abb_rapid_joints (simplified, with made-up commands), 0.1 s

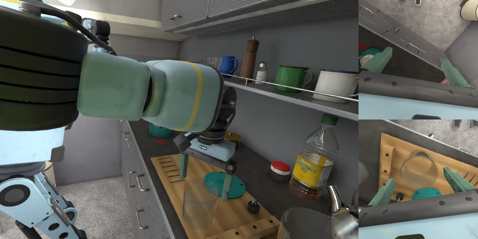R joints 100 104 -100 111 86 -79 -5, 269 -575 112, 0 0 -100, -22 98 0, 107. L joints 117 48 -83 131 -70 97 -95, 309 179 288, 0 0 -100, 0 100 0, 110. Torso joints 500. Base. Camera -44 -810 402, 64 70 -32, 75 -66 8
T_ROB_R: MoveAbsJ [100.3,104.1,-99.8,111.0,86.0,-79.5,-5.4], v10, fine, tool0;
T_ROB_R: g_MoveTo 106.8;
T_ROB_L: MoveAbsJ [116.8,48.1,-82.8,131.3,-70.3,96.8,-95.0], v10, fine, tool0;
T_ROB_L: g_MoveTo 110.0;
Set_torso [500.0];
Set_base [0.0,0.0,0.0];

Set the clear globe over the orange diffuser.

T_ROB_R: MoveAbsJ [98.7,103.6,-102.0,110.4,85.5,-75.4,-5.3], v150, fine, tool0;
Set_base [0.1,0.0,0.0];
